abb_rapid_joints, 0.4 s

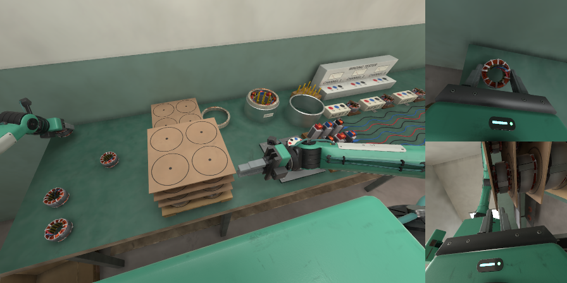R joints 35 82 -69 132 -5 40 -31, 342 -165 196, 0 100 0, 0 0 -100, 16. L joints 68 49 -77 61 68 -42 17, 827 485 59, 64 0 -77, 0 -100 0, 63. Torso joints 626. Base. Head -16 50. Camera 130 -20 612, 62 -17 -77, -27 -96 0
T_ROB_R: MoveAbsJ [35.1,81.8,-68.9,132.3,-4.6,40.1,-30.5], vmax, fine, tool0;
T_ROB_R: g_MoveTo 16.2;
T_ROB_L: MoveAbsJ [68.3,48.9,-76.6,61.2,68.0,-41.9,17.4], vmax, fine, tool0;
T_ROB_L: g_MoveTo 62.6;
Set_torso [625.8];
Set_base [0.0,0.0,0.0];
Set_head [-15.5,49.8];

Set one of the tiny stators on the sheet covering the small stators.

T_ROB_R: MoveAbsJ [40.7,80.9,-67.0,123.7,-10.0,46.3,-20.0], vmax, fine, tool0;
T_ROB_R: g_MoveTo 28.2;
T_ROB_L: MoveAbsJ [73.7,53.4,-76.4,77.3,62.2,-52.3,29.5], vmax, fine, tool0;
T_ROB_L: g_MoveTo 52.5;
Set_base [0.1,0.1,0.0];
